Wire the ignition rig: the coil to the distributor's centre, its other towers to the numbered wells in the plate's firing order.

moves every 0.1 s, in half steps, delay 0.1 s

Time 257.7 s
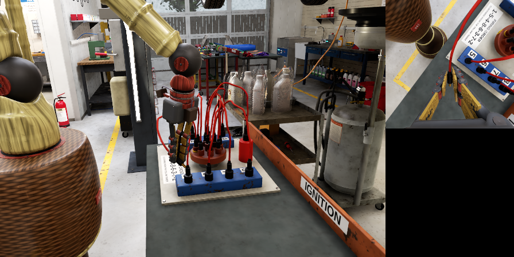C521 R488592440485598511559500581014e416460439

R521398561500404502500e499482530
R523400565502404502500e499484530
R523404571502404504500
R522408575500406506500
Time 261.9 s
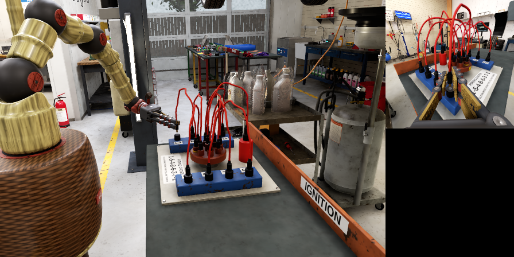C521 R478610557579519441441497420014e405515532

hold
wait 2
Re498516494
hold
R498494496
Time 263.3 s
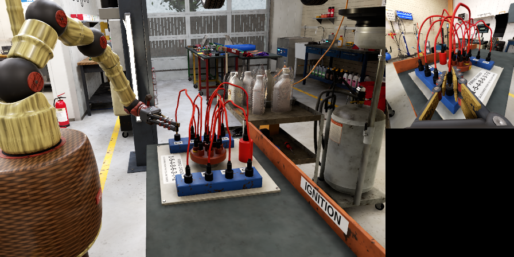C521 R478613557579518442441496419014e405518532

R498504498
hold
hold
R498506496502500502500
R498512494504500504500
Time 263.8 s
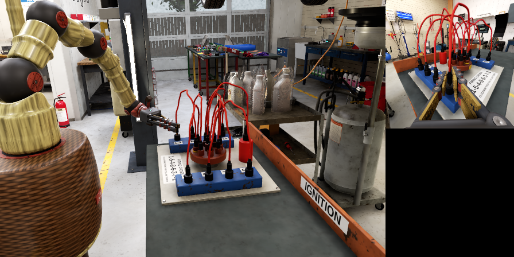C521 R478613557579518442441496419014e405519533

R498518494504500506500
R498522492504500506500
R498522492504500506500
R498526492
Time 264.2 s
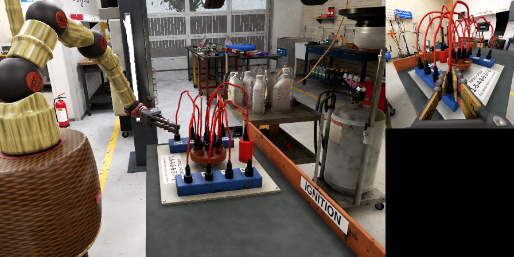C521 R478615557579519442441497419014e406519533

R498530492504500508500
R498532490
hold
R498528490
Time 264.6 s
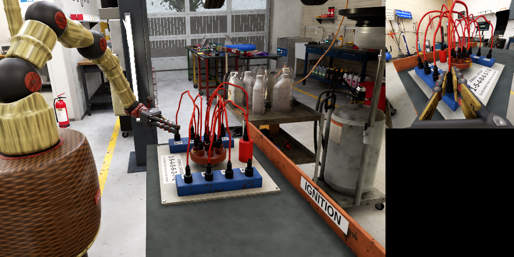C521 R478616557579520442442497419014e406520533

R498512494500500504500
R496500498498500500500
R496494498496500498500
R496490500
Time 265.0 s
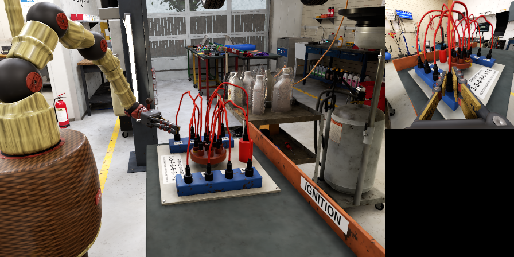C521 R478616557579518442441496419014e406521533

hold
hold
R498492498500500498510
R498496498500500500509
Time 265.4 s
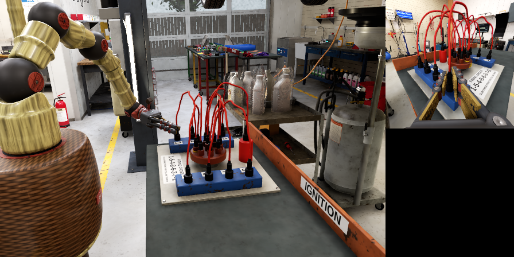C521 R478616557579518442441496419014e405521533

hold
R494494500
R482484509
R465472522
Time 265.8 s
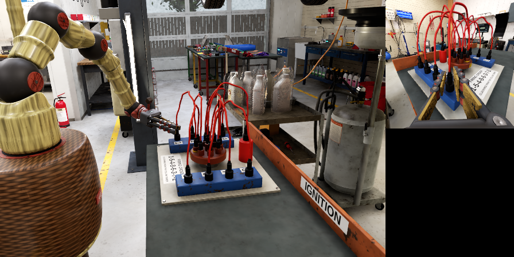C521 R477615557579518442441496419023e405520533

R452452532
R448436533500500498527
R452426530
R461428524
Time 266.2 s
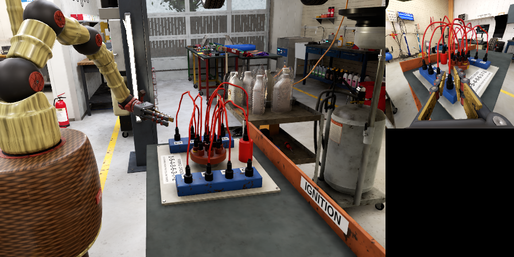C521 R469606564580518442442496419023e400516534

R477452513
hold
hold
hold
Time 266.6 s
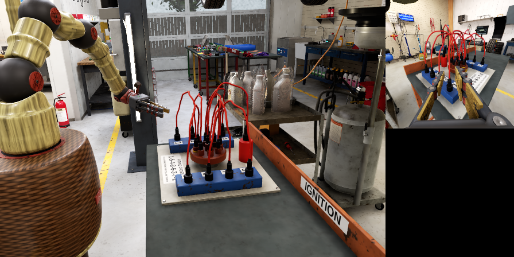C521 R465599566579518442442496419038e397510534

R498496498
hold
hold
hold
hold
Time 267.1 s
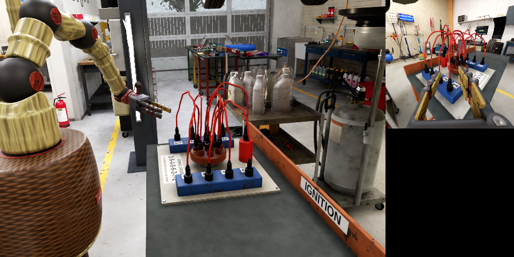C521 R465599566579518442442496419050e397510534

hold
hold
Re500516496
hold
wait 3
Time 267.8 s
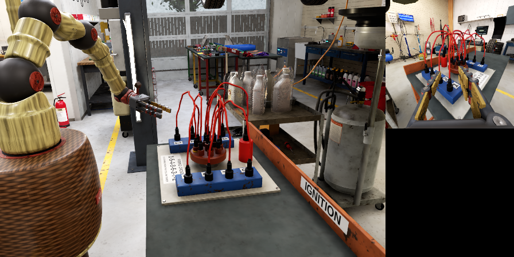C521 R465598566579518442442496419050e397511533

hold
hold
hold
hold
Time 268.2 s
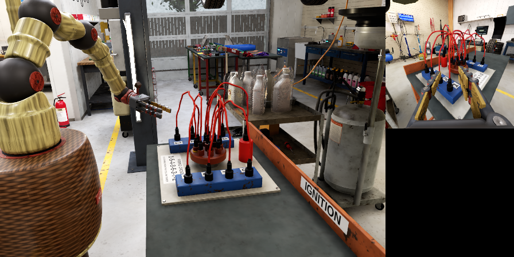C521 R465599566579518442442496419050e397511534

hold
hold
hold
hold
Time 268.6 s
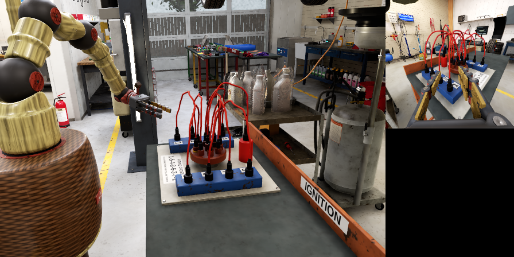C521 R465599566579518442442496419050e397511534

done
